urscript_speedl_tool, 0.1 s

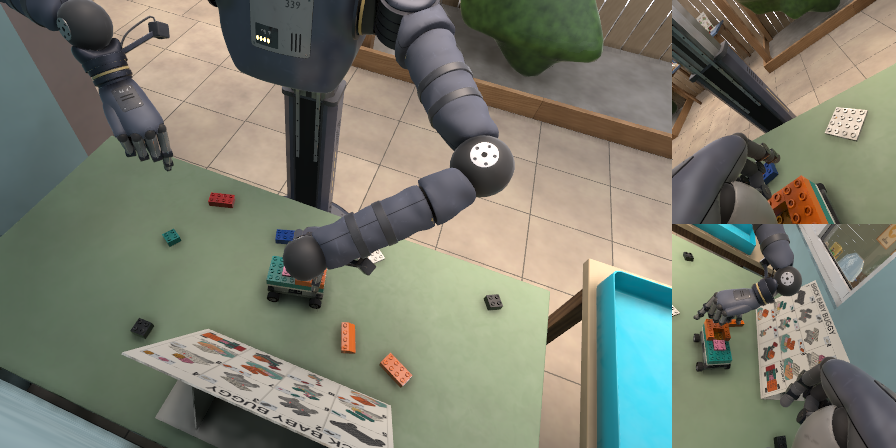R -278 549 536, 0 100 -1, 62 -1 -78, 28, tips 15 17 124, 15 76 126, 7 44 74, -10 40 66, -21 39 59. L 23 762 445, 0 100 1, -13 1 -99, 71, tips 15 12 123, 15 -105 124, 6 -44 74, -10 -41 66, -21 -39 60. Base. Camera 883, 6 81 59, 100 -8 0

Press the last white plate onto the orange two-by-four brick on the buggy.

speedl(in_tool([0.000, 0.000, 0.000, 0.00, 0.00, 0.00]), a=5) # right
rq_move(179) # right
set_thumb([0.000, 0.000, 0.000]) # right
set_index([0.000, 0.000, 0.000]) # right
set_middle([0.000, 0.000, 0.000]) # right
set_ring([0.000, 0.000, 0.000]) # right
set_little([0.000, 0.000, 0.000]) # right
speedl(in_tool([0.125, -0.119, -0.031, -0.04, 0.00, -0.57]), a=5) # left
rq_move(124) # left
set_thumb([0.000, -0.015, 0.000]) # left
set_index([0.000, 0.029, 0.003]) # left
set_middle([0.000, 0.000, 0.000]) # left
set_ring([0.000, 0.000, 0.000]) # left
set_little([0.000, 0.000, 0.000]) # left
set_base([0.000, 0.000, 0.00])
